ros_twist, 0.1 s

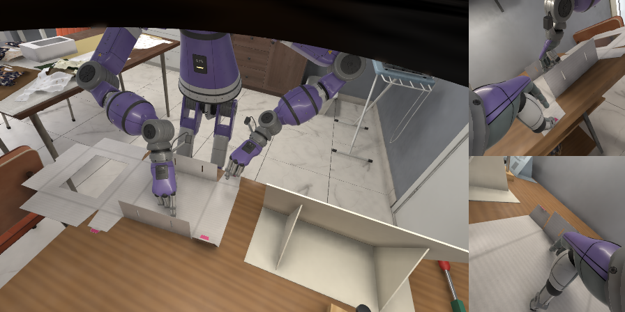R 465 59 10, -4 9 -100, 94 35 -1, 74, tips 14 -13 122, 15 108 123, 6 43 75, -10 40 66. L 304 204 20, 18 -21 -96, -89 38 -25, 11, tips 15 -30 123, 15 -68 125, 6 -43 74, -10 -40 66. Base. Camera 874 281 607, -75 -10 -66, -21 97 10

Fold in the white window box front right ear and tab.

right_twist: {linear: {x: 0.000, y: 0.000, z: 0.000}, angular: {x: 0.00, y: 0.00, z: 0.00}}
right_gripper: {position: 0.059}
right_thumb: {thumb_x: 0.000, thumb_y: 0.000, thumb_z: 0.000}
right_index: {index_x: 0.000, index_y: 0.000, index_z: 0.000}
right_middle: {middle_x: 0.000, middle_y: 0.000, middle_z: 0.000}
right_ring: {ring_x: 0.000, ring_y: 0.000, ring_z: 0.000}
left_twist: {linear: {x: 0.005, y: -0.002, z: 0.010}, angular: {x: 0.09, y: 0.15, z: -0.01}}
left_gripper: {position: 0.016}
left_thumb: {thumb_x: 0.000, thumb_y: 0.000, thumb_z: 0.000}
left_index: {index_x: 0.000, index_y: 0.000, index_z: 0.000}
left_middle: {middle_x: 0.000, middle_y: 0.000, middle_z: 0.000}
left_ring: {ring_x: 0.000, ring_y: 0.000, ring_z: 0.000}
cmd_vel: {linear: {x: 0.000, y: 0.000}, angular: {z: 0.00}}
